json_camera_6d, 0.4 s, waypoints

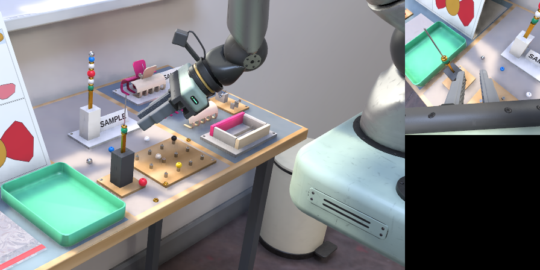R -105 -29 1139, -81 54 22, -8 -48 87, 22. Camera 647, 11 -87 -48
{"arm": {"position": [-0.105, -0.029, 1.139], "rotation": [-0.578, -0.689, -0.437, -0.084, -0.482, 0.872], "gripper": 0.022}}

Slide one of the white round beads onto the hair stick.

{"arm": {"position": [-0.112, -0.026, 1.285], "rotation": [-0.585, -0.747, -0.316, 0.119, -0.464, 0.878], "gripper": 0.022}}
